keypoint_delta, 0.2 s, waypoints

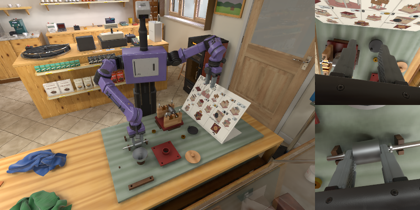R -126 755 657, 0 100 0, -91 0 -41, 42. L 325 493 893, 0 100 0, 41 0 -91, 38. Base. Camera 816, 0 59 81, 100 1 0

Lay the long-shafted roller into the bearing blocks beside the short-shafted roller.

R500489501491500496510500504 L502500500496501499496501499 B500500500
